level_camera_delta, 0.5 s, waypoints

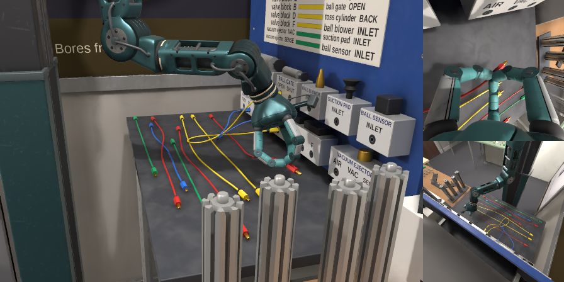R 165 317 739, 27 84 -47, -53 -27 -80, 1, tips 0 -10 136, 5 3 134, -9 5 137. Base. Camera 375, 0 34 94, 100 -1 0

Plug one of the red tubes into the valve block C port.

R484470559498460497499t500513490i488493489m517490485
